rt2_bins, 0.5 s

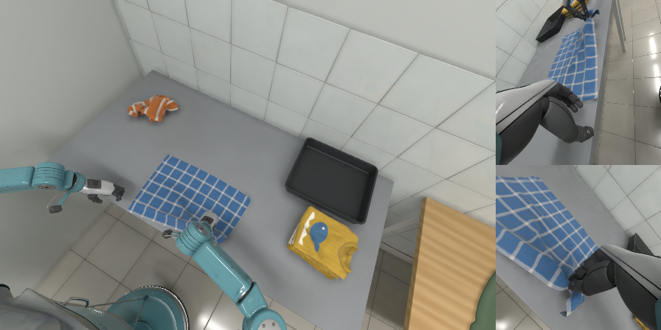R 524 -133 854, -20 -3 -98, 97 9 -20, 0, tips 15 39 125, 21 51 126, 4 50 125. L 458 252 849, -12 12 -98, -70 70 17, 43, tips 15 -18 124, 21 -76 125, 4 -76 126. Base. Camera 406 -290 1692, 45 15 -88, 45 -89 7

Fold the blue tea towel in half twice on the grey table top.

0 122 114 125 112 128 132 255 128 128 128 128 128 128 128 128 128 128 128 128 128 128 128 140 128 128 128 128 128 128 128 128 128 128 128 128
